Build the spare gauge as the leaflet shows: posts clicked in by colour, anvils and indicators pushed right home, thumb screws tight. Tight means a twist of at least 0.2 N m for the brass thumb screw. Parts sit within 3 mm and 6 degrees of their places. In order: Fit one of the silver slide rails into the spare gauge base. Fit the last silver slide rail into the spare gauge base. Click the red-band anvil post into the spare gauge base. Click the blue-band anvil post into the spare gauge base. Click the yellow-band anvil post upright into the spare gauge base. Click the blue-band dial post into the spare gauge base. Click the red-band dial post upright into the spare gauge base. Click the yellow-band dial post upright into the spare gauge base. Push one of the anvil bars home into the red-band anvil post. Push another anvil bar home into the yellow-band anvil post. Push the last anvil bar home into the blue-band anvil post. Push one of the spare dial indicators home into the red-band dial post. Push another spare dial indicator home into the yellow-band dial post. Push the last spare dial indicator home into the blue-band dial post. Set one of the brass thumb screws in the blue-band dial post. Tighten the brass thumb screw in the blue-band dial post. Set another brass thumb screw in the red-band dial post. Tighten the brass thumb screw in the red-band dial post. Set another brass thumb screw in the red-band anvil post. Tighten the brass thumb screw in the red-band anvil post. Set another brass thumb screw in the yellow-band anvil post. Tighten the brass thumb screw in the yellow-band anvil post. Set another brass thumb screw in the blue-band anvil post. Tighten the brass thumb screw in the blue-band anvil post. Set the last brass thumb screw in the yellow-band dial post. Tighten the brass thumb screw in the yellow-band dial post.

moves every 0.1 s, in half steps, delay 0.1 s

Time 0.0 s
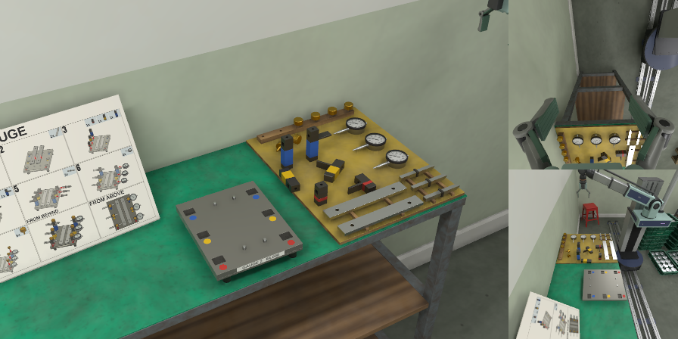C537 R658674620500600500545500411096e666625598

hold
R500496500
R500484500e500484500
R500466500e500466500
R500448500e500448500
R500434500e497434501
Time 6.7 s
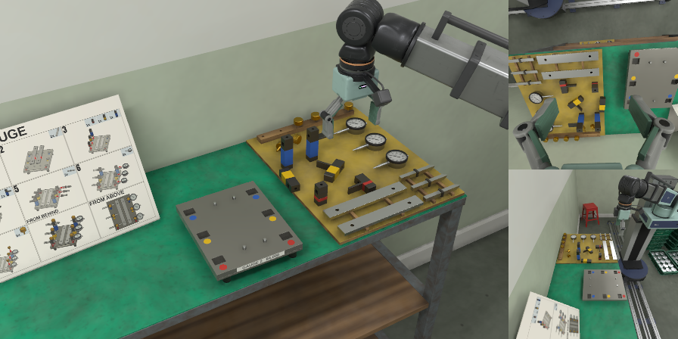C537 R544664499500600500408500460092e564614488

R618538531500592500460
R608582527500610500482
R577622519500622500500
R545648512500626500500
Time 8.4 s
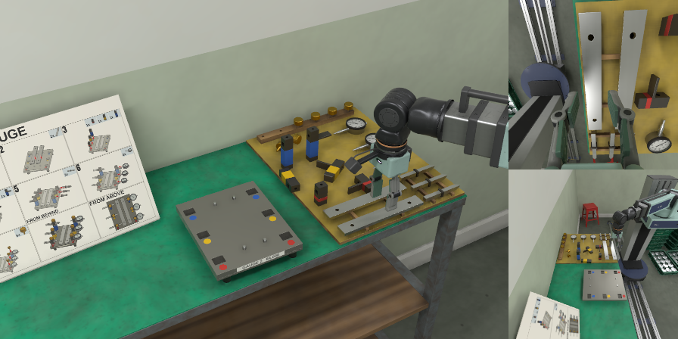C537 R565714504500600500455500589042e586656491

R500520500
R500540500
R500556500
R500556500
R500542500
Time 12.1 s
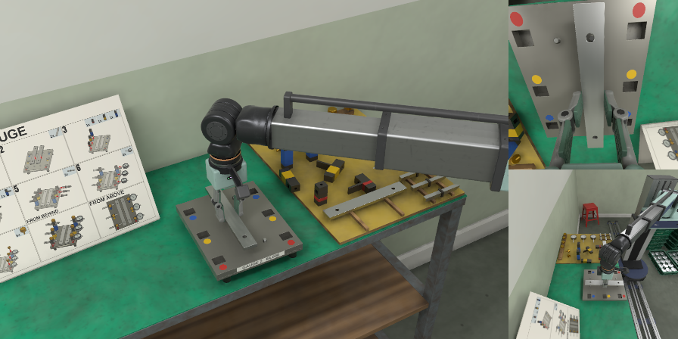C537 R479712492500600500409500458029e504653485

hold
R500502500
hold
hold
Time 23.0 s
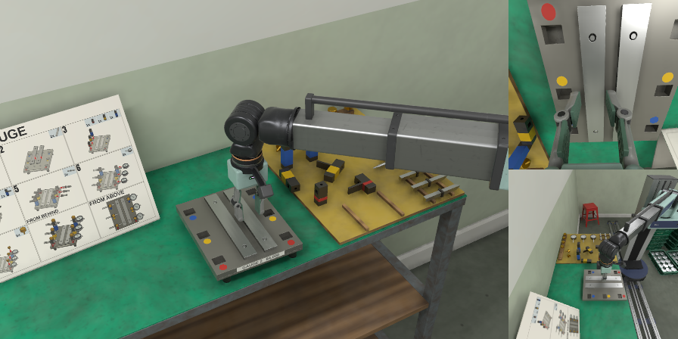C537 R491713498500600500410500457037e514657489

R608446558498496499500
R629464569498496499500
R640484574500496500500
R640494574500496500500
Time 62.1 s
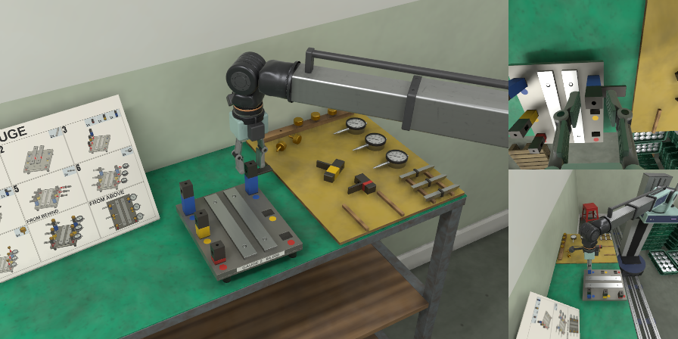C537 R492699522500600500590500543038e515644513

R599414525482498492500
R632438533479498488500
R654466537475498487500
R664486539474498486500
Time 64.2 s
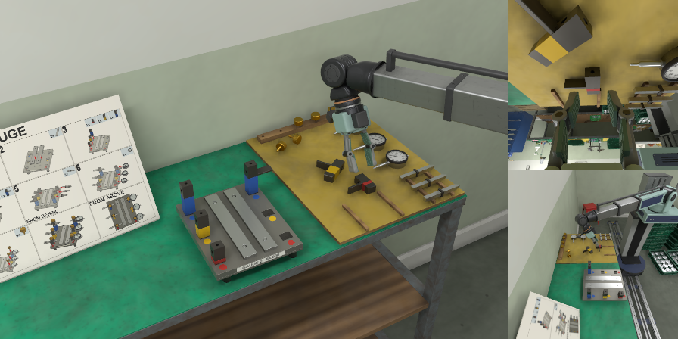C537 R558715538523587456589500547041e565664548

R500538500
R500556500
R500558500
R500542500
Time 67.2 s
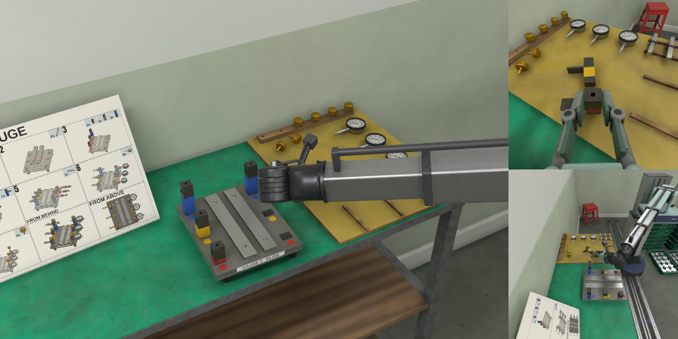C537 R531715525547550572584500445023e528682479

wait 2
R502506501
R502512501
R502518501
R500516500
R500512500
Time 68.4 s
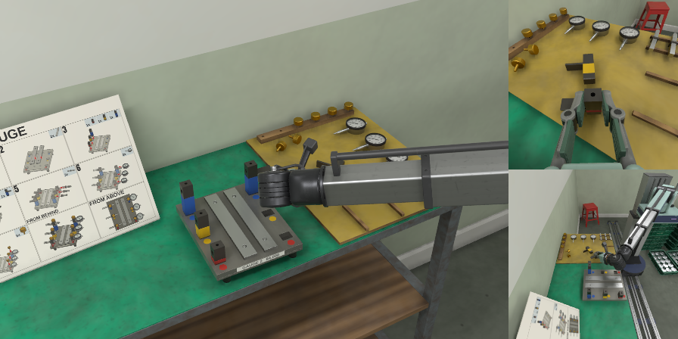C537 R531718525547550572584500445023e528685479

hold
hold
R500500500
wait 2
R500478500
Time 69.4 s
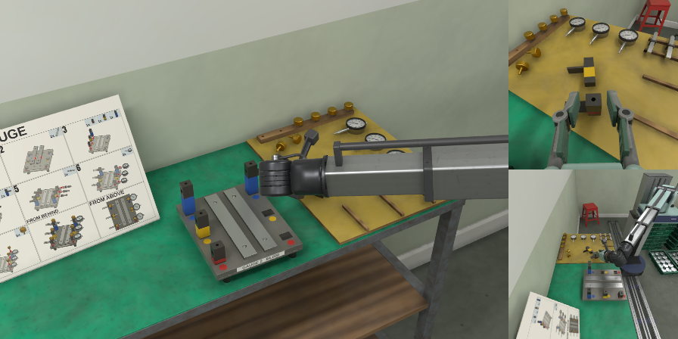C537 R531712525545557569584500445042e529679480

R502458501406500563500
R504468506400500566500
R508480512402500565500
R507498514423500553500
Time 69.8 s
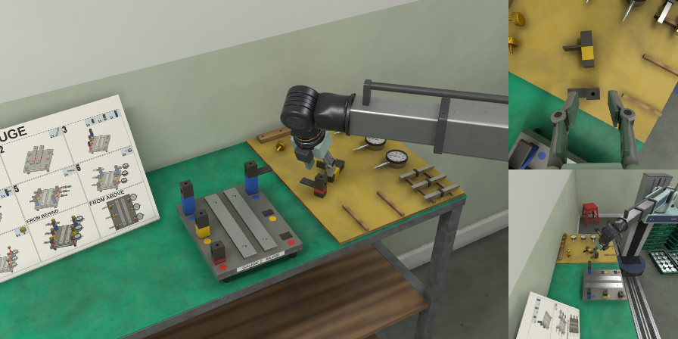C537 R532706526520593530584499445043e541655497

R506514511449500536500
R502522505472500518500
R501520503488500508500
hold
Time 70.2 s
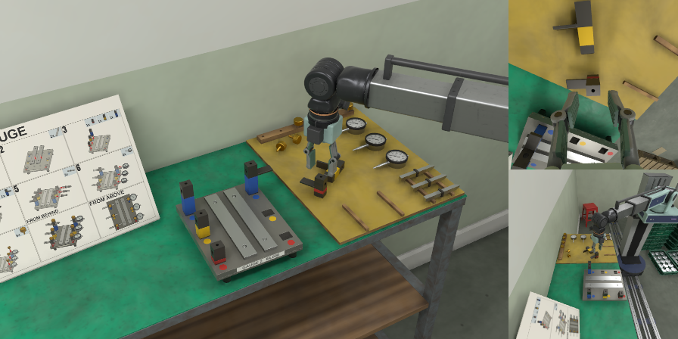C537 R533708527501600501584500445043e554650515

hold
hold
hold
R500518500
R500538500
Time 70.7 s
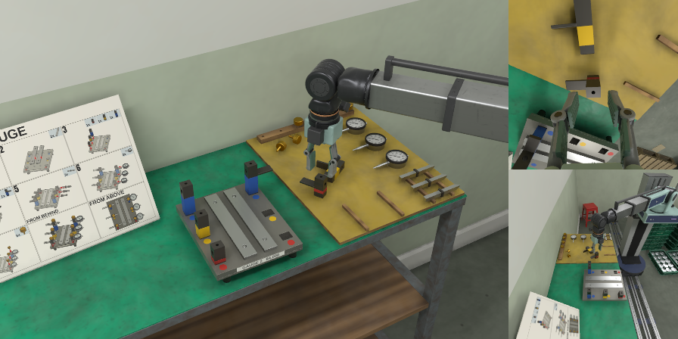C537 R533709527500600500584500445043e555652516

R500556500
R500558500
R501544498
hold
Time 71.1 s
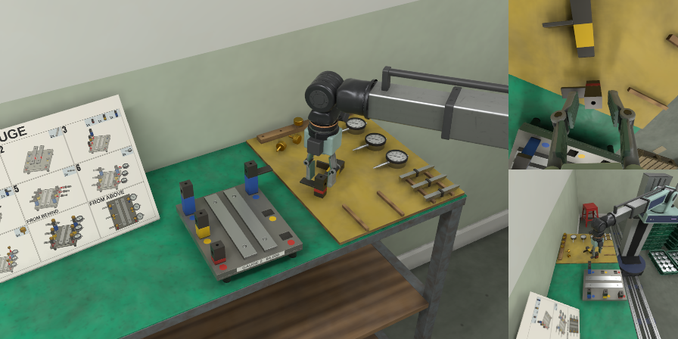C537 R533717527500600500584500445043e555658516

hold
R500502500500500500460
R500500500500500500460
R500500500500500500460
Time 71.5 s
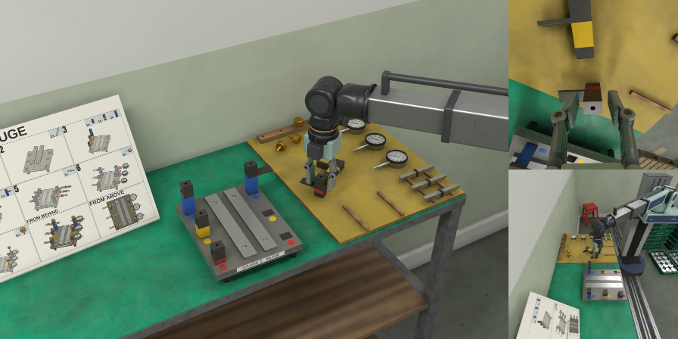C537 R533719527500600500584500445042e555660516

R500500500500500500463
hold
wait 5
R498472499499510502500
R495444491499524502500
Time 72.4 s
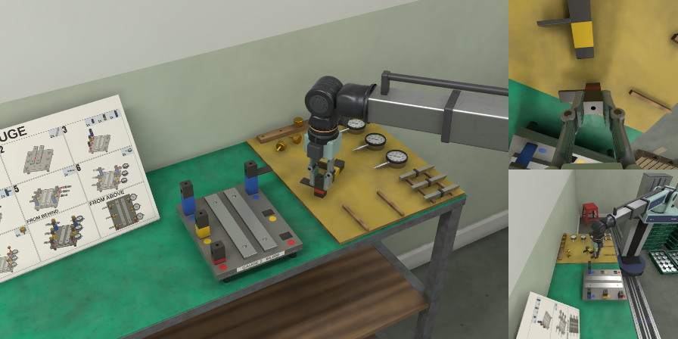C537 R533719527500600500584500445023e555660516

R484422467500560500500
R469420438500596500500
R456438414500626500500
R448460402500640500500
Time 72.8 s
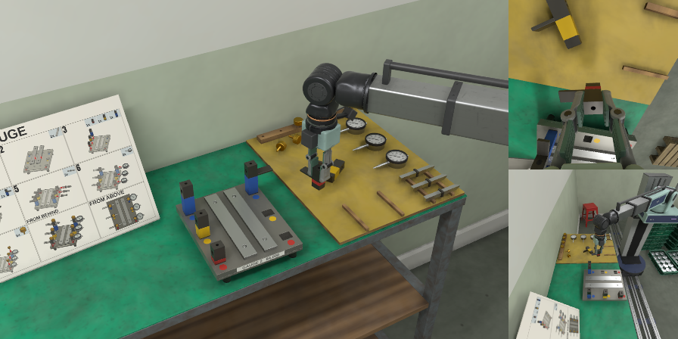C537 R530708522500600500560500420023e553652512

R447480399500646500500
R445490398500648500500
R446496396500648500500
R445496394499648502500
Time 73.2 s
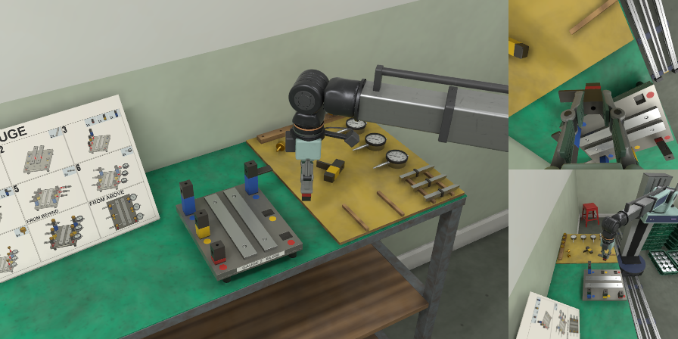C537 R521704505500600501485501401023e546648499

R443498393499642502500
R446502396499630502500
R458514419498598499500
R474526446498564499500
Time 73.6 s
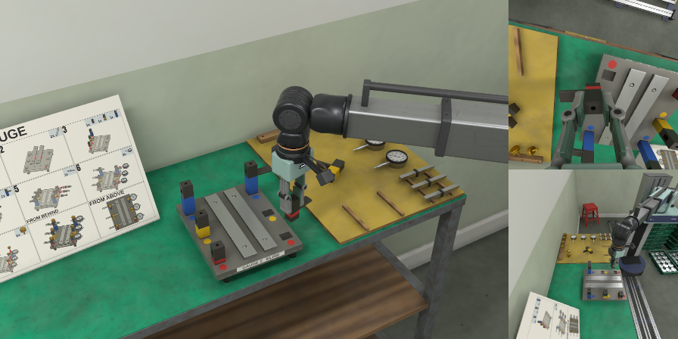C537 R512704489500600501420500439023e538647484

R486526474498532499500
R494518489499514502500
hold
hold
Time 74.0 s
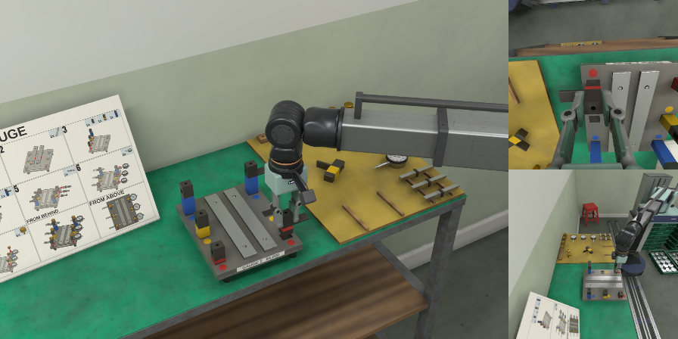C537 R510708484500600500410500457023e534651479

R500500500500500500500
hold
R500498500
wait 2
R502506501
R502512501
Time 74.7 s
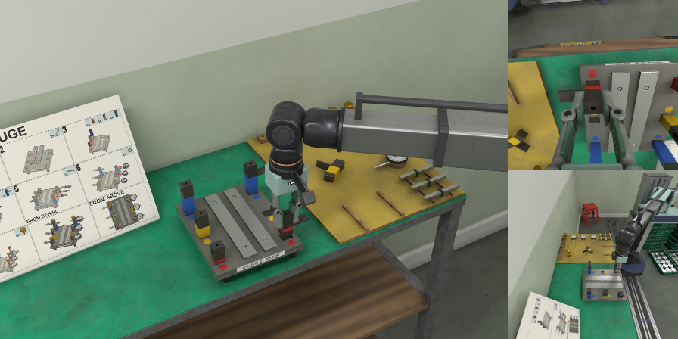C537 R510708483500600500410500457023e534651478

R502518501
R500518500
R501518498
R500520500
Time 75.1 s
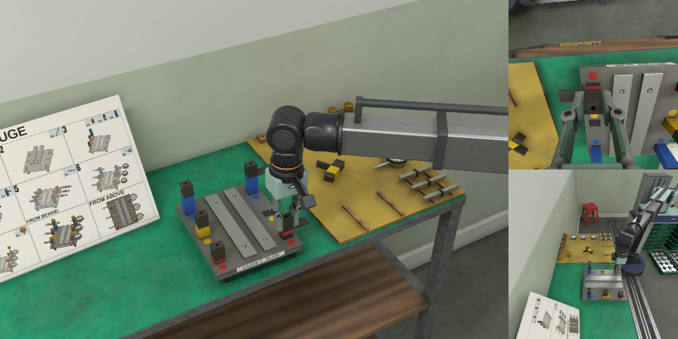C537 R510711484500600500410500457023e534653478

R500520500
R500520500
R500518500
R500522500
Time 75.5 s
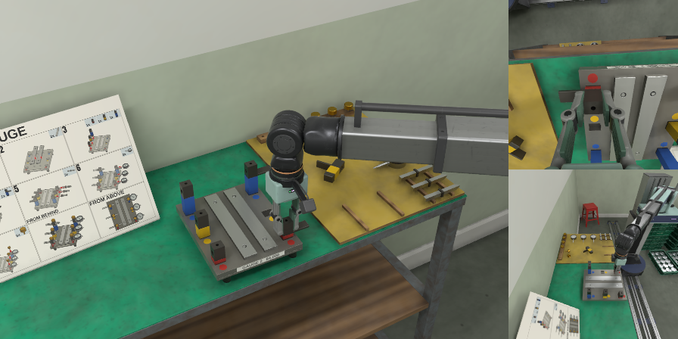C537 R510713483500600500410499457023e534655478

R500524500
R500520500
R501506498
R500494500
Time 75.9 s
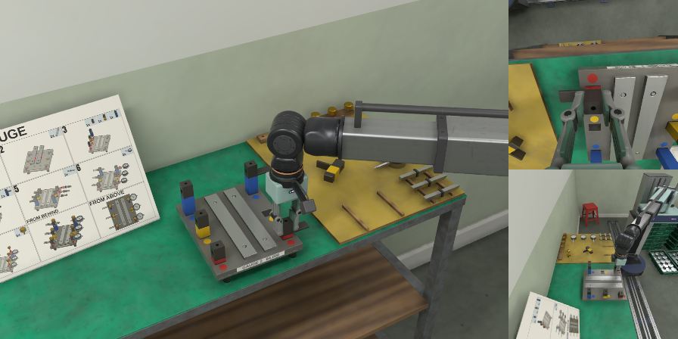C537 R510713484499600500410499457023e534656478

R501490498
hold
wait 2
R500496500501500498514
R500500500
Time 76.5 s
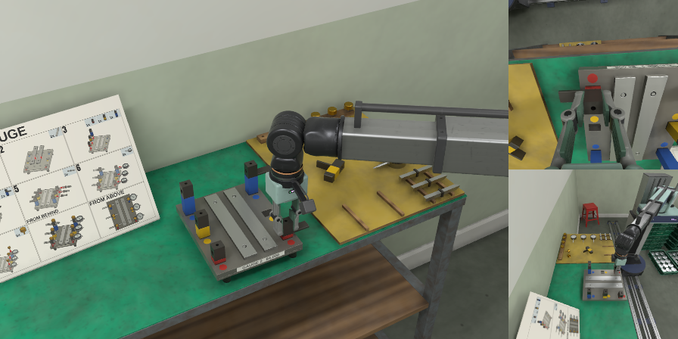C537 R510713484500600500410500457023e535655478

hold
hold
hold
hold
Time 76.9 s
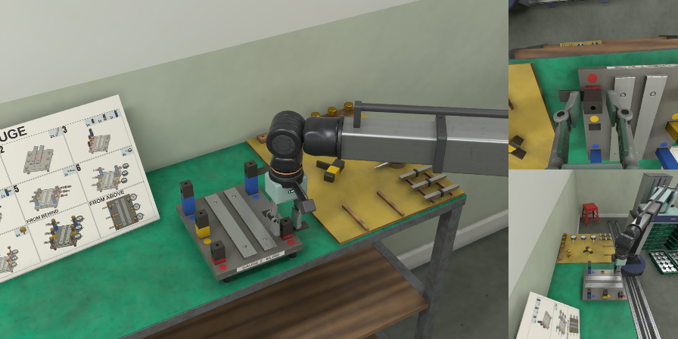C537 R510713483500600500410500457038e534655478

hold
R500474500
R503446503497500501500
R515426529494506504500
R534428560486514507503
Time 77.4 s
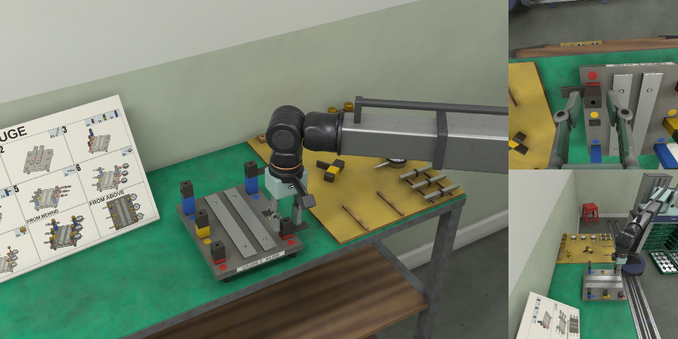C537 R510709484500600500410500457038e534653478

R554450599475526513500
R566472625462538516500
R573490639450548519500
R576496647442556517500
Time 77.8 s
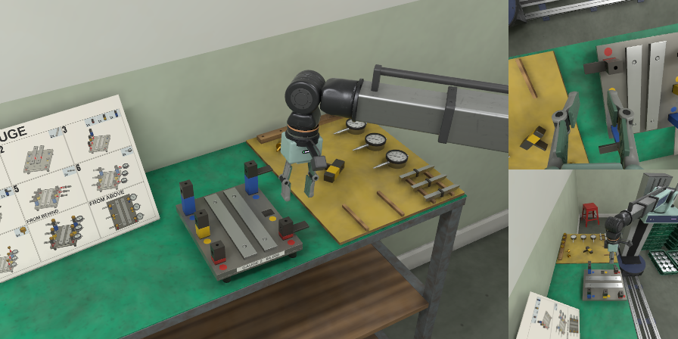C537 R518701499492599486405489472041e544645494

R578498647436558515500
R578496647431558512500
R578496647426556508500
R578500647424552503500
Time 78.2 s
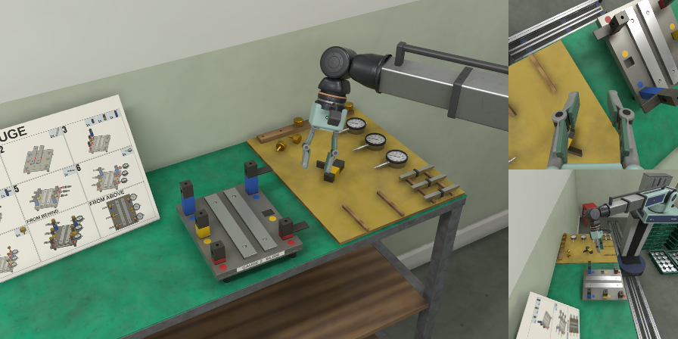C537 R530700522475587457403477509041e563650528

R576508647426546499500
R573522639429540496500
R561546618438532496500
R547568590447524496500
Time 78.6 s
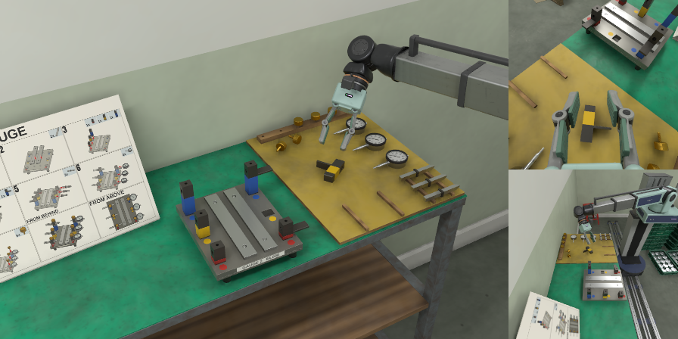C537 R543702545461564434410488542041e580661561

R529574553464514497500
R514566526477508496500
R507546510490504498500
R502528501
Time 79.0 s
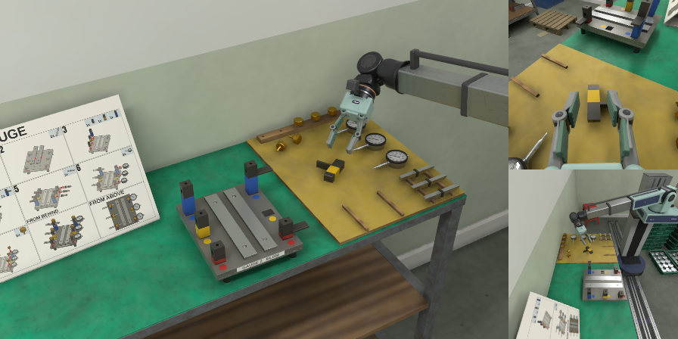C537 R547713554456550426414499551041e588679577

hold
hold
R500502500
hold
hold
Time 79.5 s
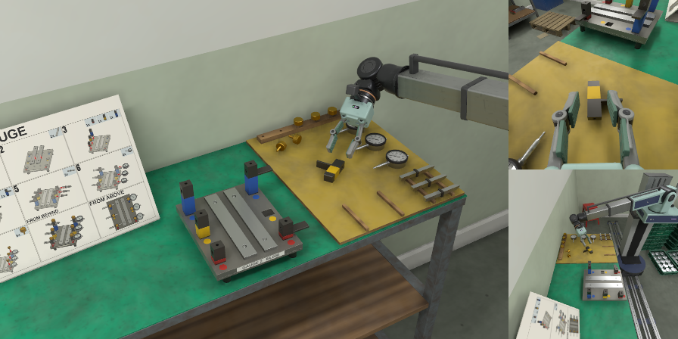C537 R548715554456550426414500551041e588682578

R500520500
R500538500
R500556500
R499558502
R499542502
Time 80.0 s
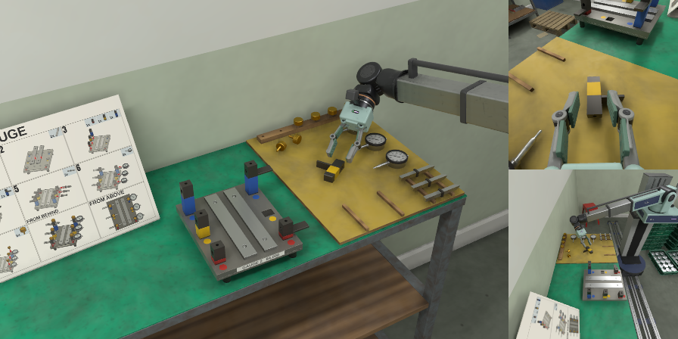C537 R548720554456550426414500551041e588686578

R500524500
R500508500
R500502500500500500460
R500500500
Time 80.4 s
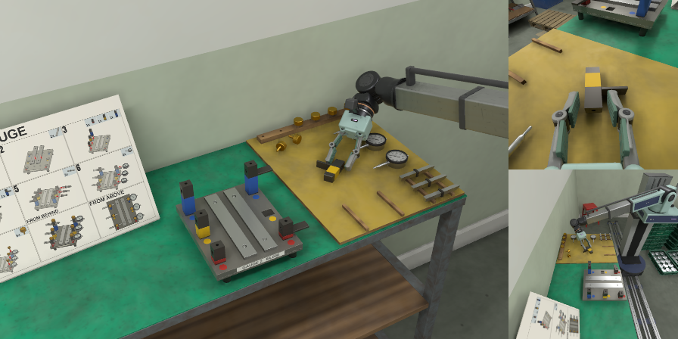C537 R547725554456550426414500551041e588691578

hold
hold
hold
hold
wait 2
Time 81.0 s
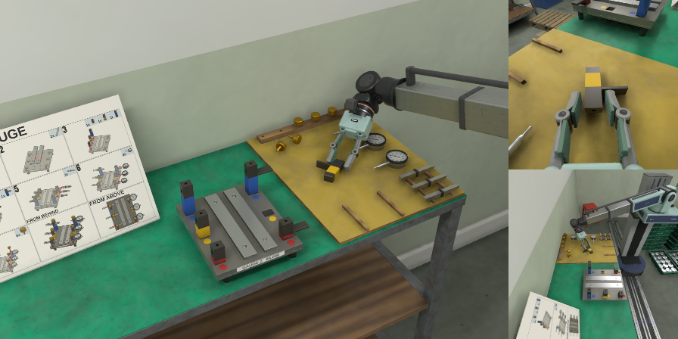C537 R547725554456550426414500551025e588691578

hold
hold
R500472500506494505500
R498442499513486515500
R494408493532464536500
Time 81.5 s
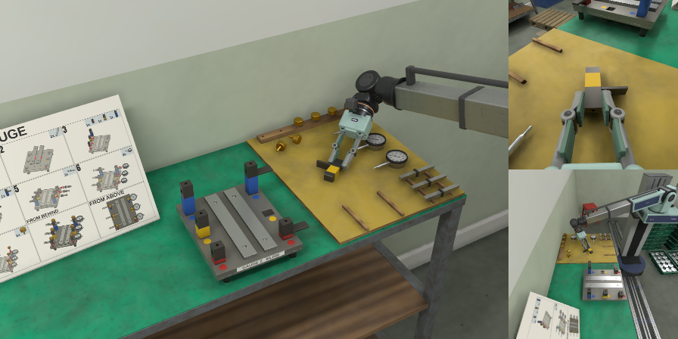C537 R547724555456551426413498550024e588691578

R489392486550442555500
R478394475562422572500
R467404465566412578500
R457426454563406579500
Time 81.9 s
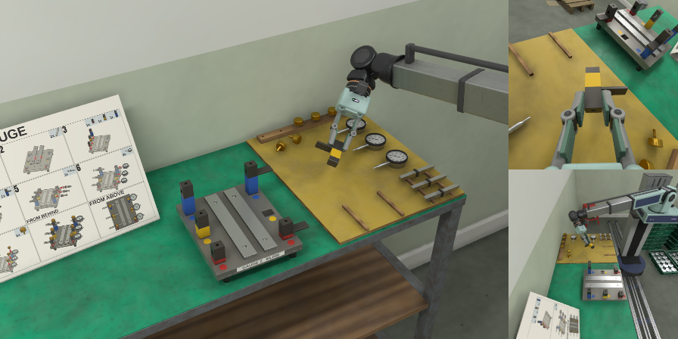C537 R545708552463559428409463516024e583674575

R448444446559402577500
R443462441554398575500
R440476438549394575500
R440488438544390573500
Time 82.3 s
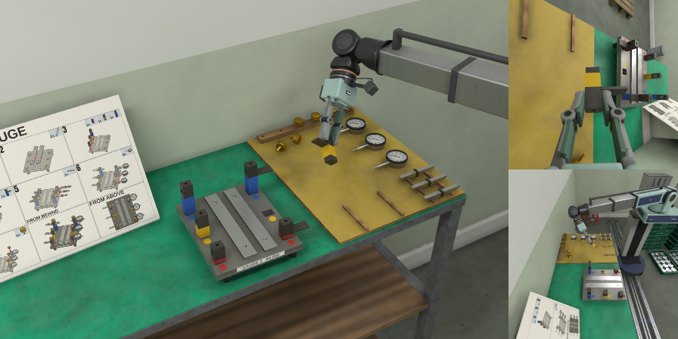C537 R537699544475569432440434455024e571659566

R439494437540388571500
R440496438537386569500
R440498438531384567500
R440500438528380565500
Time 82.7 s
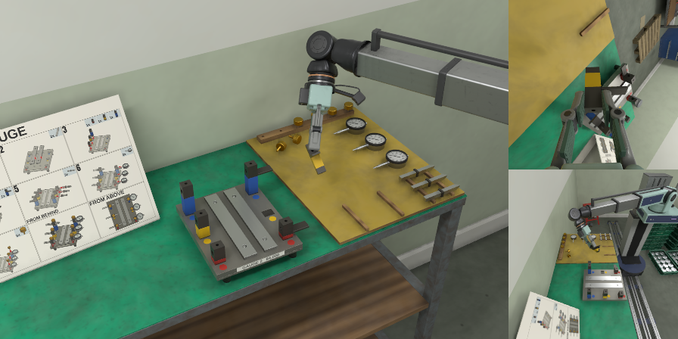C537 R527698534487577437507438422024e556654555

R439500437522378563500
R438498434517376560500
R436498434512374556500
R433498430508372554500
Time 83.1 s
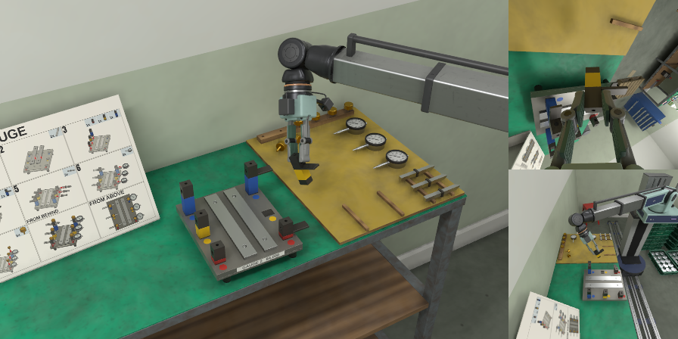C537 R518698523501583444573461444024e541651544

R430500427503372552500
R425500422497374549500
R427502423494382543500
R441512440492408532500
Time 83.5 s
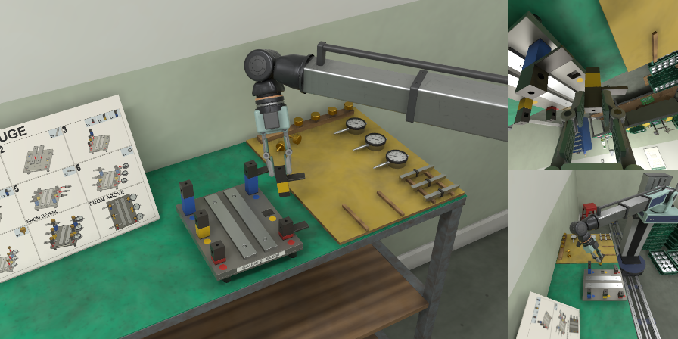C537 R506698512514586451599488508024e523650531

R461524460495438522500
R480526480495468511500
R493518492498486505500
R497506497
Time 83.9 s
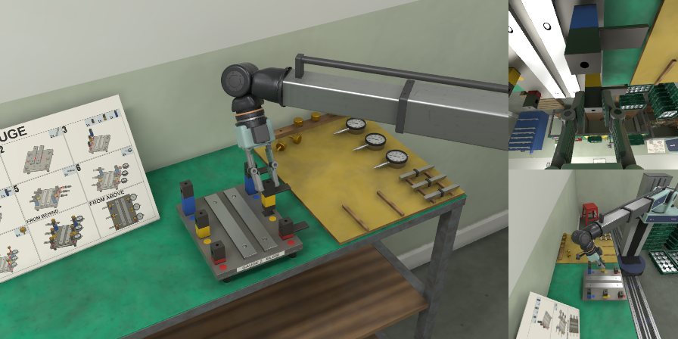C537 R500702505521586454591500542024e511652521

hold
hold
R500504500
R500512500
R500518500
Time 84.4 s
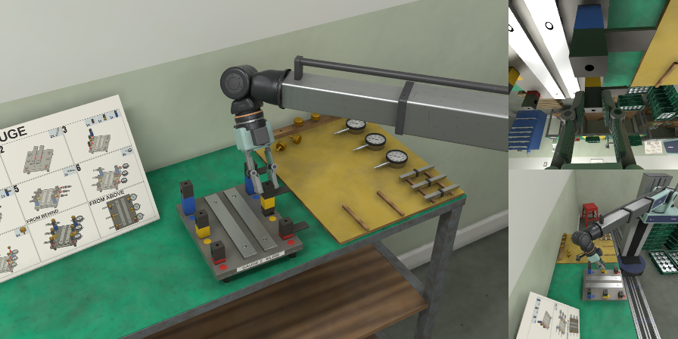C537 R500703505521587455591500543024e511653521

R500520500
R500518500
R500520500
R500518500
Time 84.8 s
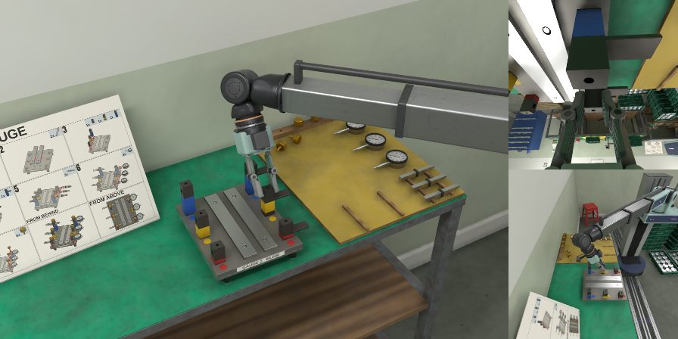C537 R500706505521587454591500542024e511656521

R500518500
R500518500
R500524500
hold
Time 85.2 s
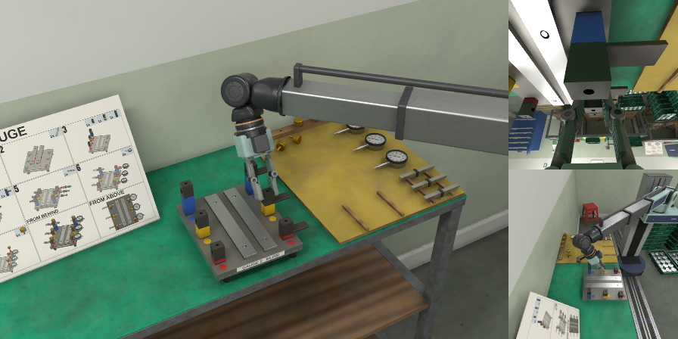C537 R500707505521587454591500542024e510657521

R500522500
R500506500
R500494500
R500490500
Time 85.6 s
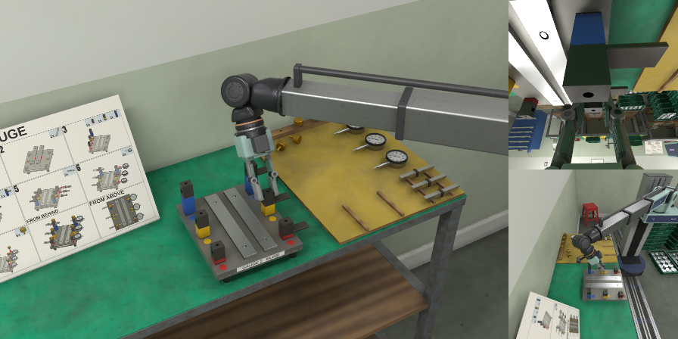C537 R500708505521586454591501542024e510658522

hold
hold
hold
R500496500502498501514
R500500500
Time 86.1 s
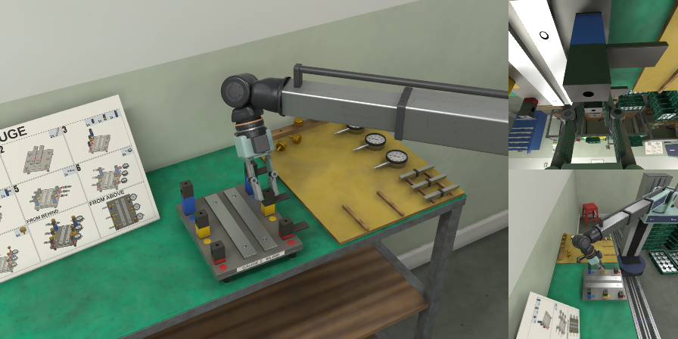C537 R500708505521586454591500542024e511657521

hold
R500504500
hold
hold
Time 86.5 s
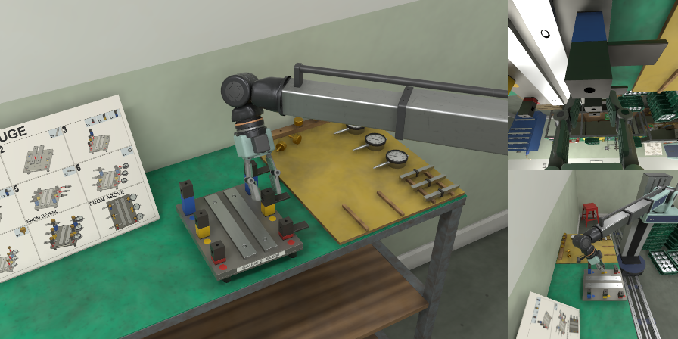C537 R500707505521587455590501543038e511657521

hold
hold
R500500500
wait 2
R500472500
R505446502501502498500
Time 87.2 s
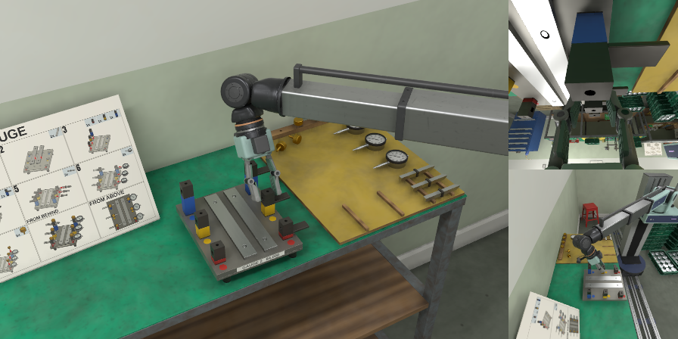C537 R500708505521587455590500543038e511657521

R534426513505508498500
R567428526509518495490
R610450543518532490500
R638474554524546485500
